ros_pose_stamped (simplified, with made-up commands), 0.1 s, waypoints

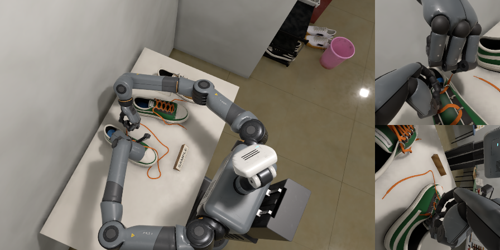R 594 -48 142, 21 55 -81, -98 6 -21, 4, tips 17 32 107, 25 61 109, 6 44 75, -13 40 67. L 583 1 89, 7 -15 -99, -99 9 -8, 0, tips 17 -40 107, 24 -50 108, 6 -44 64, -13 -42 57. Base. Camera 238 274 1452, 8 -35 -93, -86 -50 11
right_pose: {position: {x: 0.5942, y: -0.0475, z: 0.1422}, orientation: {x: -0.672, y: 0.673, z: 0.129, w: 0.282}}
right_gripper: {position: 0.0038}
right_thumb: {thumb_x: 0.0172, thumb_y: 0.0320, thumb_z: 0.1072}
right_index: {index_x: 0.0252, index_y: 0.0608, index_z: 0.1089}
right_middle: {middle_x: 0.0056, middle_y: 0.0438, middle_z: 0.0750}
right_ring: {ring_x: -0.0131, ring_y: 0.0403, ring_z: 0.0668}
left_pose: {position: {x: 0.5829, y: 0.0015, z: 0.0892}, orientation: {x: 0.669, y: -0.739, z: 0.078, w: 0.024}}
left_gripper: {position: 0.0000}
left_thumb: {thumb_x: 0.0167, thumb_y: -0.0399, thumb_z: 0.1070}
left_index: {index_x: 0.0242, index_y: -0.0495, index_z: 0.1083}
left_middle: {middle_x: 0.0056, middle_y: -0.0443, middle_z: 0.0644}
left_ring: {ring_x: -0.0135, ring_y: -0.0423, ring_z: 0.0571}
base: {forward: 0.0000, left: 0.0000, turn_left: 0.000}

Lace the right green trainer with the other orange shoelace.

right_pose: {position: {x: 0.5889, y: -0.0471, z: 0.1013}, orientation: {x: -0.674, y: 0.660, z: 0.043, w: 0.329}}
right_gripper: {position: 0.0036}
right_thumb: {thumb_x: 0.0172, thumb_y: 0.0321, thumb_z: 0.1072}
right_index: {index_x: 0.0255, index_y: 0.0604, index_z: 0.1092}
right_middle: {middle_x: 0.0056, middle_y: 0.0439, middle_z: 0.0746}
right_ring: {ring_x: -0.0133, ring_y: 0.0406, ring_z: 0.0658}
left_pose: {position: {x: 0.5825, y: 0.0017, z: 0.0887}, orientation: {x: 0.670, y: -0.738, z: 0.078, w: 0.024}}
left_thumb: {thumb_x: 0.0178, thumb_y: -0.0440, thumb_z: 0.1053}
left_index: {index_x: 0.0242, index_y: -0.0453, index_z: 0.1057}
left_middle: {middle_x: 0.0056, middle_y: -0.0441, middle_z: 0.0644}
left_ring: {ring_x: -0.0133, ring_y: -0.0424, ring_z: 0.0569}
base: {forward: -0.0002, left: 0.0000, turn_left: -0.001}
